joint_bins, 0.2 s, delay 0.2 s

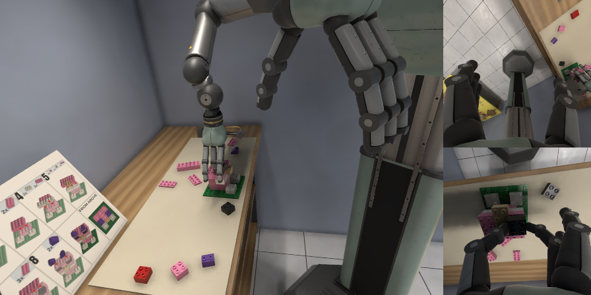R joints 51 85 -87 127 -61 -24 88, 287 -392 122, 0 -1 -100, 79 62 0, 24, tips 0 -22 144, 23 78 145, 0 21 146, -23 79 145. L joints 132 19 -110 114 -69 34 -86, 440 51 452, 0 0 -100, 0 -100 0, 126, tips 0 76 145, 23 -74 147, 0 -74 147, -23 -74 147. Torso joints 887. Base. Camera 673 204 555, -50 -73 -46, -79 60 -11

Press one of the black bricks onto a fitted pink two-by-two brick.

127 130 127 128 132 129 124 19 128 128 128 128 128 128 128 128 128 128 128 128 128 128 128 128 128 128 128 255 128 128 128 128 128 128 128 128 128 128 128 128 128 128 128 128
